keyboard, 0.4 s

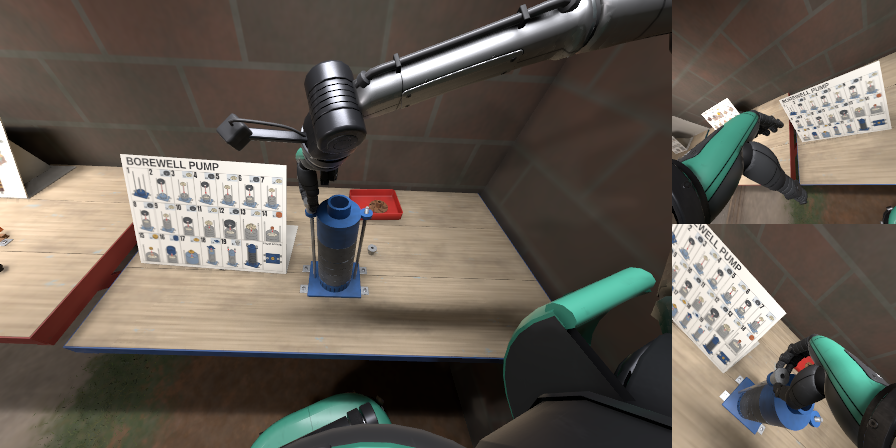R -37 277 327, -1 100 -2, -21 2 98, 19, tips 14 31 124, 24 64 125, 6 65 125, -10 43 56, -22 42 51. L -361 99 186, 0 100 0, 34 0 -94, 96, tips 15 12 123, 21 -106 124, 4 -106 125, -13 -107 122, -28 -104 102. Base. Head -20 40. Camera 1309, 3 72 69, 100 -4 0

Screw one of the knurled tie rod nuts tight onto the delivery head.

R> r1 w1 e48 x15 middle -1 -2 -1
